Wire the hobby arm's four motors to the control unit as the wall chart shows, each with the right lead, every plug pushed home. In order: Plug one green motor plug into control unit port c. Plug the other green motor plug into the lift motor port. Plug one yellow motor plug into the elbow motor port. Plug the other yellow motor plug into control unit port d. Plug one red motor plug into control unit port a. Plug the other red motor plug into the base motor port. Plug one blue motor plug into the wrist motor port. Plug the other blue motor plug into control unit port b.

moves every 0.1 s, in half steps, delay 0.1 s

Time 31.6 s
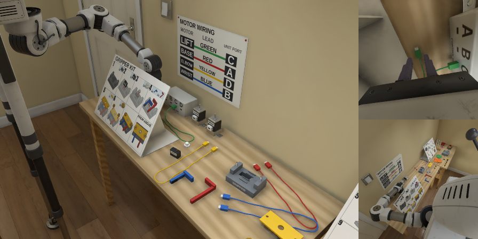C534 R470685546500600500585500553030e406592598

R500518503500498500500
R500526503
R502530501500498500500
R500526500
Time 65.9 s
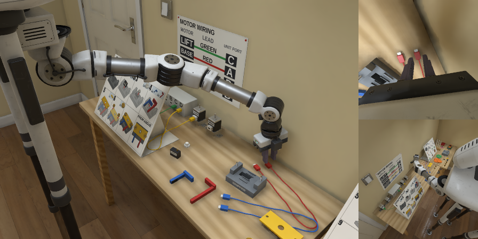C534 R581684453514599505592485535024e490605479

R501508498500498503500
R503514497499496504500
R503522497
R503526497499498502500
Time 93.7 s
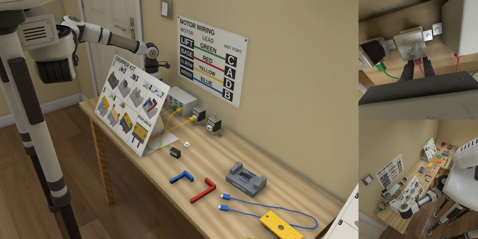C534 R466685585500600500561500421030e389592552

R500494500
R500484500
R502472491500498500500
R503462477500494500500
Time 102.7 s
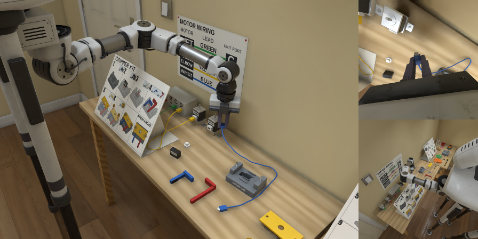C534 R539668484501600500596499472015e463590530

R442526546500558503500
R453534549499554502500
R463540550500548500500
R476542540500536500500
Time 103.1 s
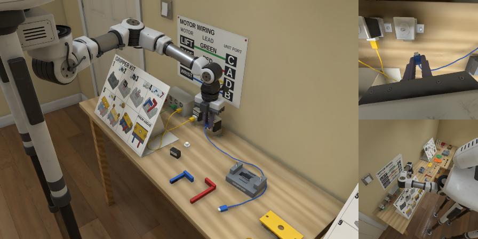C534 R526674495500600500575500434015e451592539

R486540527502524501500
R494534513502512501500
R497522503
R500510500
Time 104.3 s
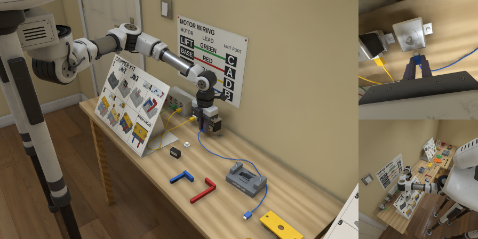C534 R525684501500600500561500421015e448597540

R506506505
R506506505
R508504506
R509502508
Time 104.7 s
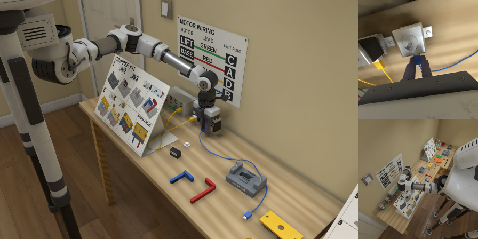C534 R526685502500600500561500421015e449598540

R512502510
R519500515
hold
R510500510
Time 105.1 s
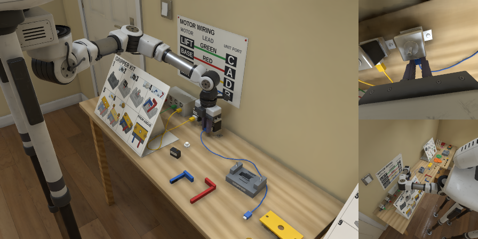C534 R528685502499600499561499420015e450598539

hold
hold
R503500505
R497500500
R496500499
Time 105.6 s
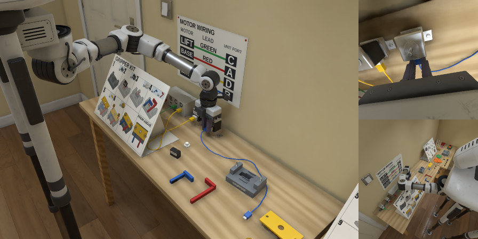C534 R528685503500600499561499420015e450598539

hold
hold
R500500500500500500500
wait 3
R498500499500500500515
hold
hold
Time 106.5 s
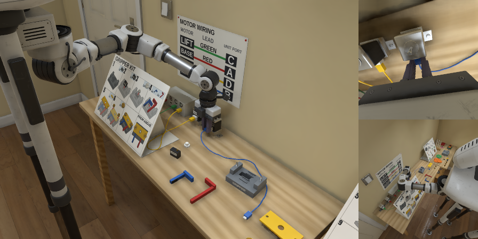C534 R528685503501600500561499420015e450598539

hold
hold
hold
R500494500
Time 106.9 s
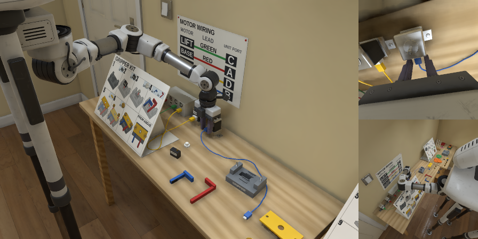C534 R527685502501600500560499420030e449598539

R500484500
R500474497500496503500
R500462487500488503500
R504456475500478500500
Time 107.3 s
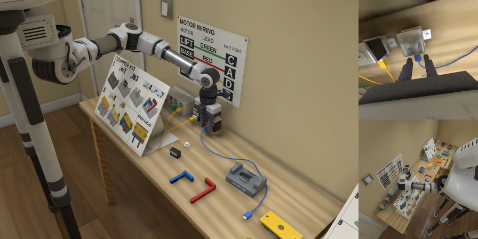C534 R527681502500600500562500422030e450596540

R509460461500464500500
R511470448500454500500
R513480439500446500500
R513486433500442500500
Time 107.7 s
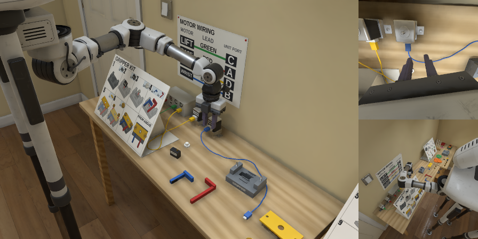C534 R529673492500600500582500443030e453592537

R511490432500440500500
R511494435500440500500
R511496435498440499500
R511496435498440499500
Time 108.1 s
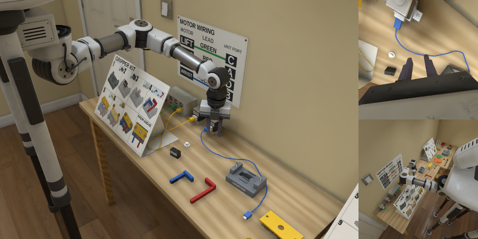C534 R532671478500600500599500485030e461591531

R511494435500440500500
R514494434500440500500
R514494434500440500500
R513496433498440499500
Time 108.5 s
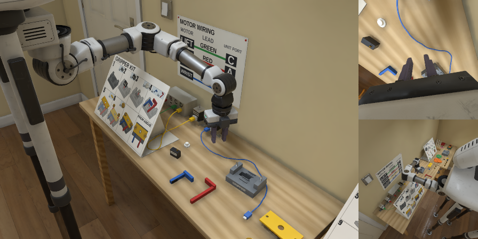C534 R535670463500600500595500531030e469591523

R513496433500440497500
R513496436501442498500
R513494436500442500500
R513496436500440500500
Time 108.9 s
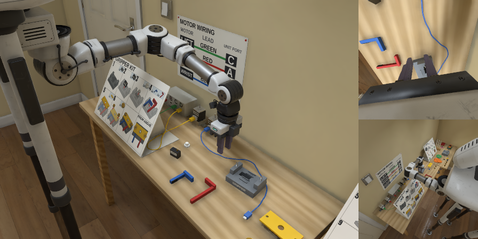C534 R538669449500600500572500569030e476591514

R511498435500440500500
R514500434498440499500
R517504434498440499500
R517508434500440500500
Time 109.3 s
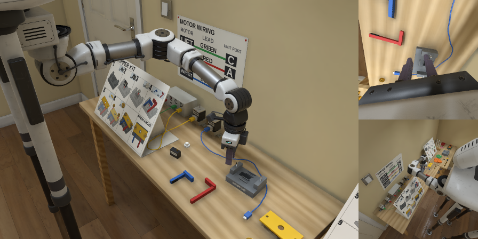C534 R541668434500600500534500594030e483591503

R517512434501440498500
R520512434501440498500
R520512434498440499500
R519512435498442499500
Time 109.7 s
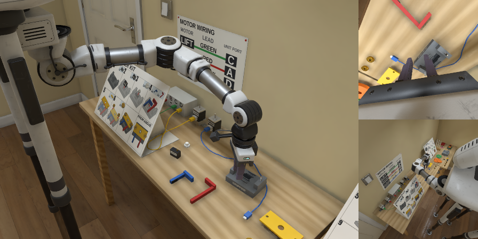C534 R545671419499600500489500599030e488593489

R519512435501442498500
R517518434501442498500
R516530436500448497500
R513538446498458499500
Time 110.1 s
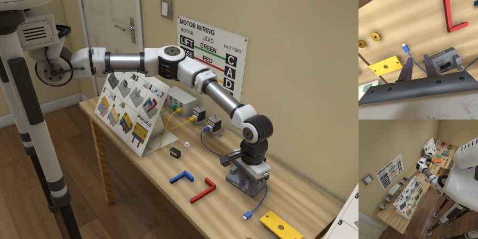C534 R549674405500600500448500585030e492596474

R509542461498470499500
R506540474501482498500
R503530487501492498500
R500520497
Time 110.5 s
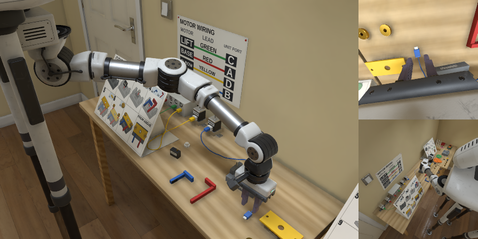C534 R551683397500600500432500573030e492602462

hold
hold
hold
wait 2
Re500492500
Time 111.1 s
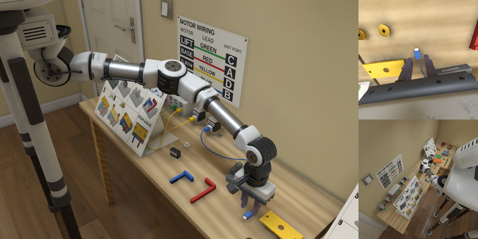C534 R551685397500600500431500573030e492604462

Re503472490
Re503456484
Re502452478
R500500500e500454477
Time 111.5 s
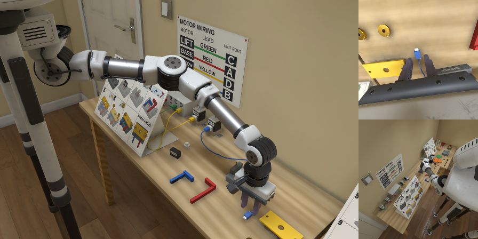C534 R551685397500600500431500573030e492598460

Re497456475
Re495458471
Re494462469
R500498503e495466468
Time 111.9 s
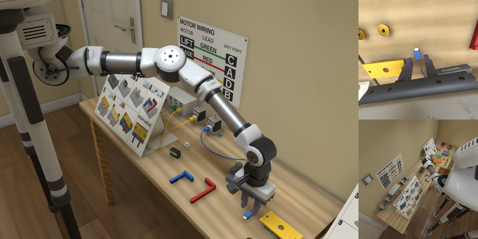C534 R551685397500600500431500573030e492589454

Re494468467
Re492474468
hold
hold
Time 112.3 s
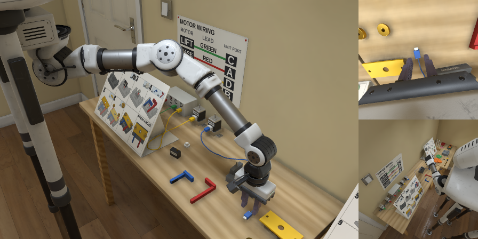C534 R551685397500600500431500573030e490582447

hold
R498510499500504500500
R500520497499508502500
R500528497500506503500e502532504
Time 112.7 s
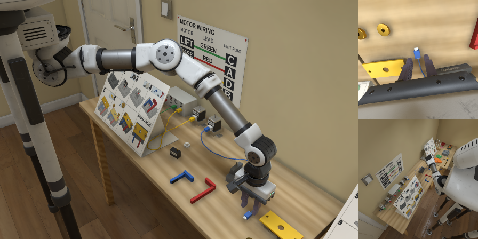C534 R551685397500600500432500573030e490582447

R500530500502504501500e505538507
R500524500e504530508
R500516500
R500508500
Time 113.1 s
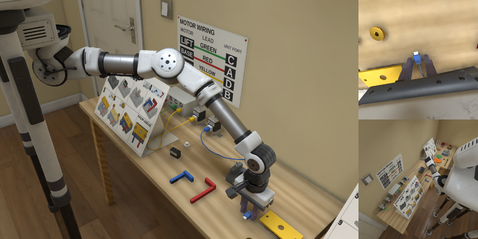C534 R551691397499600500435499576030e491589448

R500506500500500500471
hold
hold
R500504500500500500500
hold
